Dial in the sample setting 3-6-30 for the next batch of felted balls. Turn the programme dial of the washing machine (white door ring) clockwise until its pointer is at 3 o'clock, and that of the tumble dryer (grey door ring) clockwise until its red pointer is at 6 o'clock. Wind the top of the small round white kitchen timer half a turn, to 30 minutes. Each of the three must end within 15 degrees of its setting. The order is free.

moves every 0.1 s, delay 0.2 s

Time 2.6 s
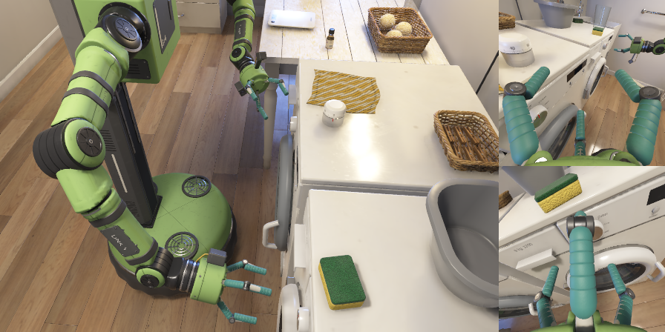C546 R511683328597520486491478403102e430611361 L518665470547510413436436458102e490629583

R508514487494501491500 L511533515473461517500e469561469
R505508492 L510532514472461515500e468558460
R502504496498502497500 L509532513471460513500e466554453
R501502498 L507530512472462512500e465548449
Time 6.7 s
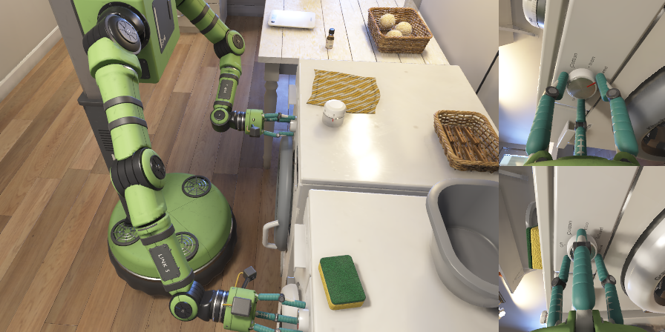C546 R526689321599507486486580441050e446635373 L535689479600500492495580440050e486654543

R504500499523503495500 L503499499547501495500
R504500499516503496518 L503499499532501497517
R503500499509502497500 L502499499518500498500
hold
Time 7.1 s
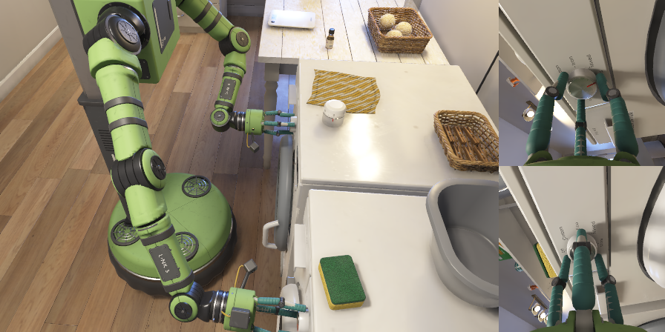C546 R526689321599506486490595470049e446636373 L535689479600500492500600500050e490650540

R499500500 L498501500
hold
hold
hold
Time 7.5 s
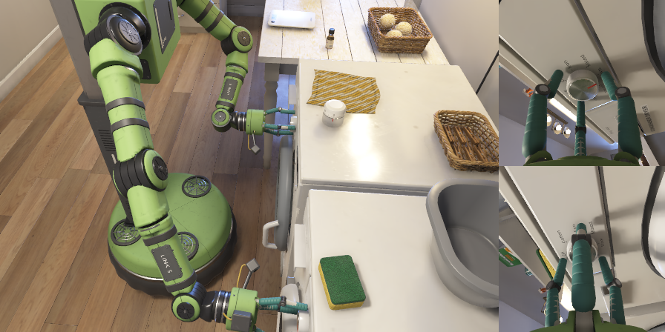C546 R527689321599505485491596475068e447636373 L535689479600500493501599511067e490650540

hold
hold
hold
R493499501500500500534e497490493 L494500501500500500535
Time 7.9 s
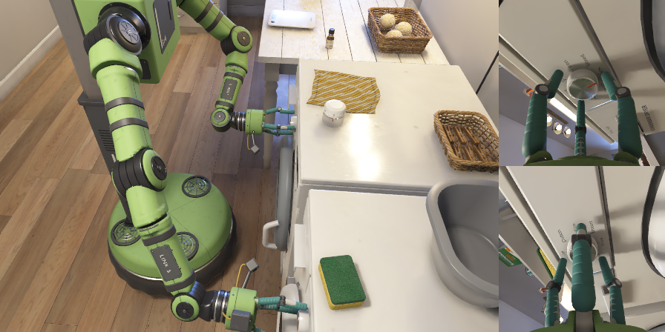C546 R527688321599505485491596475068e447636373 L535689479600500492501599511067e490650540

R486499503e492484489 L485500502
R479497509499499500500 L471500503
R475495518498497500500 L461500504
R477489534496495499500 L460500504
R481482550495493498500 L467500503e486513505
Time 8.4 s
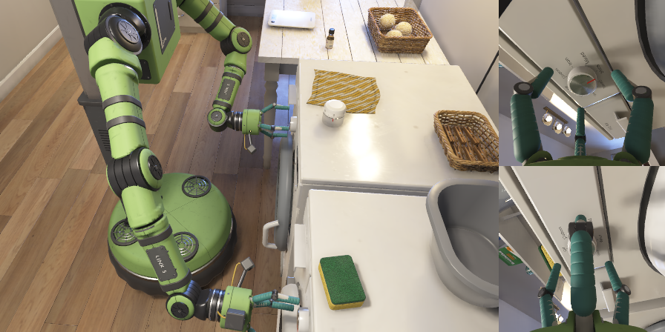C546 R522688323599505485491596475102e443630368 L529689479600500492501599511102e488652540

R489475561494492498500 L479499502500500500500
R495469567493492497500 L490500502
R501466568493492497500
R506464568493492497500
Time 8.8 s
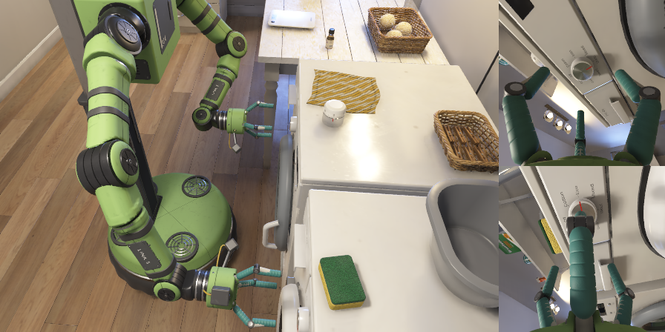C546 R516683338600503492494595469102e433617362 L519689480600500492501599511102e485655541

R510464567493492497500
R513463567493492497500
R516463567493491498500
R518463566492490499500
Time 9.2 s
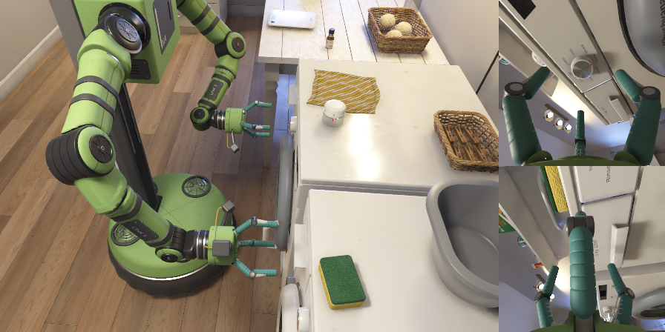C546 R517671360600500499500592461102e428608360 L519689480600500492501599511102e485655542

R520464566491489501500
R521466566491487501500
R523468567490484503500
R524471567488482503500
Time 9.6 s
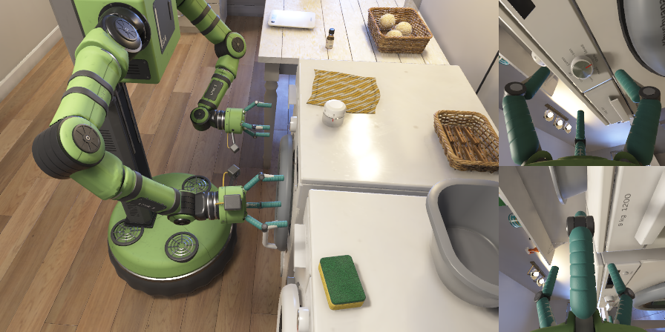C546 R523659382600500510505588453102e426605360 L519689480600500492501599511102e485655542

R525476567486479505500
R526480568484477506500
R527485566482474508500
R527490564481472510500e532507503
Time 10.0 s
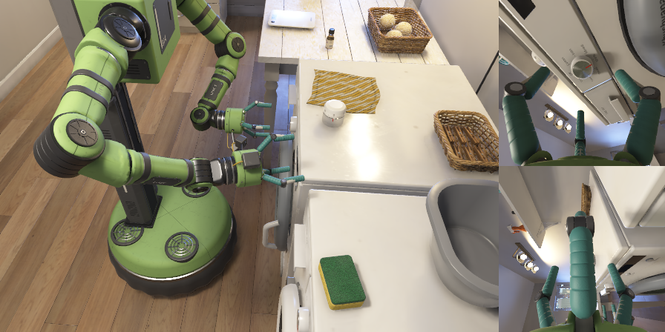C546 R531650404595506529512581443102e429605360 L519689480600500492501599511102e485655542

R525495554481473510500e536504504
R523498545482475510500e540500506
R523501539480476511500e545496508
R524502538478474513500
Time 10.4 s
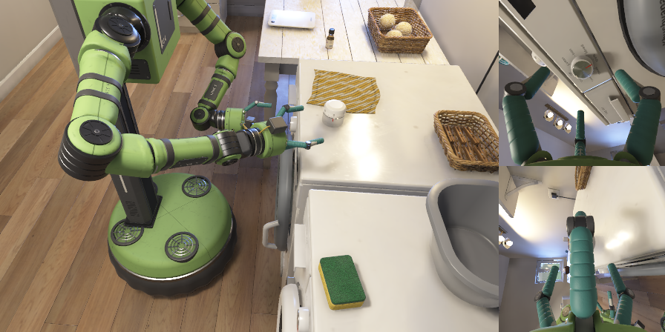C546 R539647425581524553524570432102e439606361 L519689480600500492501599511102e485655542

R527502536474472515500
R528502533472470516500
R527500532470469516500
R524499530469469516500
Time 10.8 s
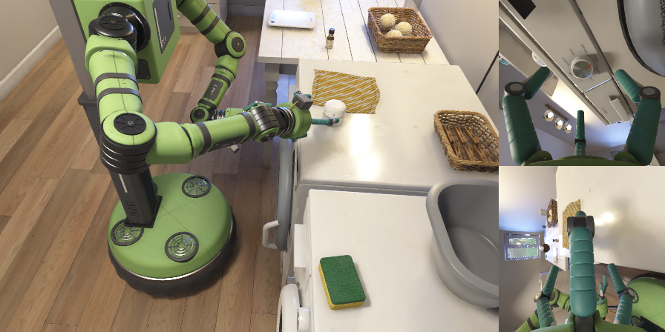C546 R548647437558550565537555425102e459605367 L519689480600500492501599511102e485655541

R521497530467470515500e576473559 Le500500501
R518497529466470514500e572470570
R515498528464470512500e564468579
R513499525463470509500
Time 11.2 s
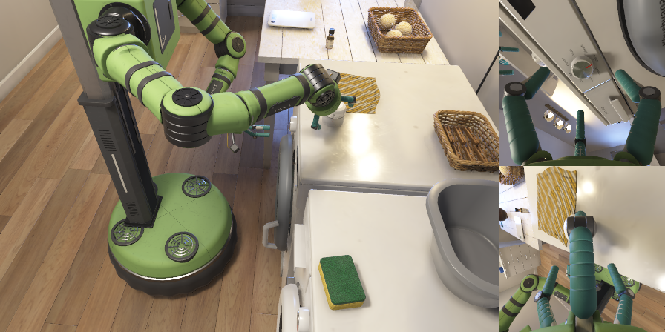C546 R556647448525579556556536425102e483598385 L519689480600500492501599511102e484655542

R511499522464472506500
R510499518466475503500
R508499514472479501500
R506499510479484499500
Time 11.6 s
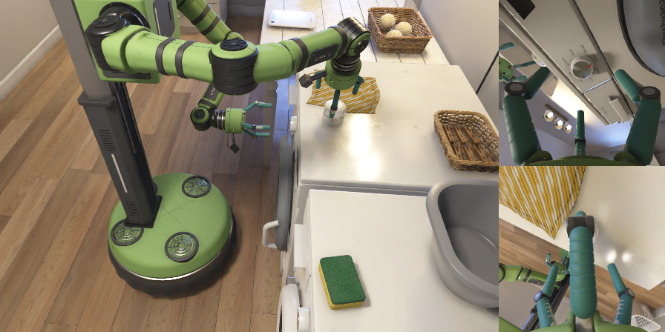C546 R560646456502597524578514438102e498590412 L519689480600500492501599511102e484655542

R504499505487490499500
hold
R501500500
hold
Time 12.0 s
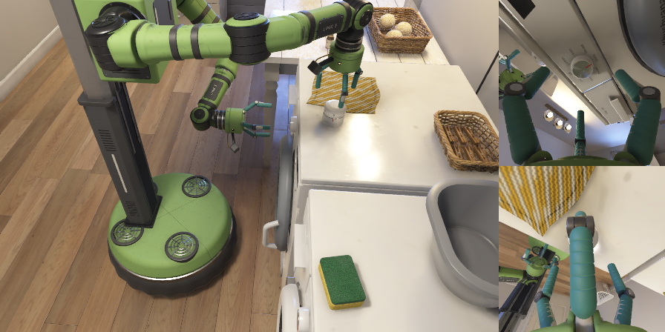C546 R562646460500600501588500452102e501588425 L519689480600500492501599511102e484655542

hold
R500513500500500500495
R501525499500500500485
R501531499
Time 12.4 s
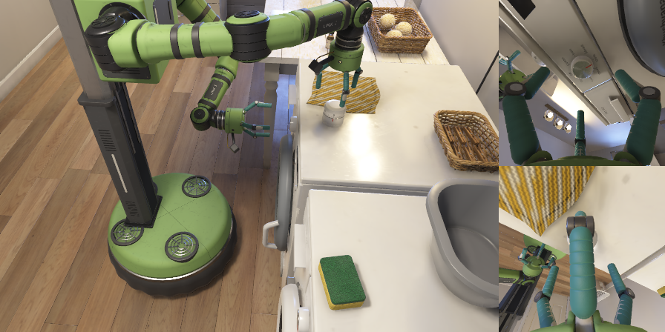C546 R562647460501600500588499452101e501588425 L519689480600500492501599511102e484655542

R501527499500500501487
R500517500
R500510500500500500466
R500505500
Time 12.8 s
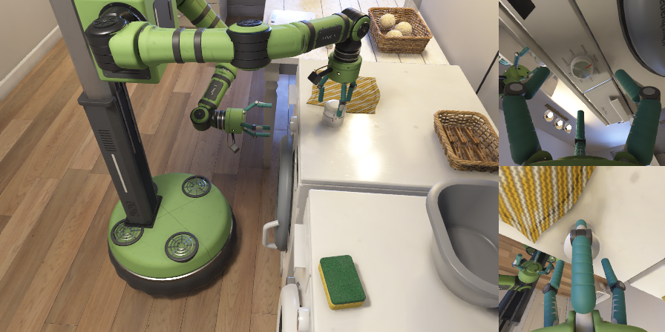C546 R562656459500600500588500452078e502594425 L519689480600500492501599511102e484655542

hold
R500503500
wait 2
R500511499
R500517498500503500500
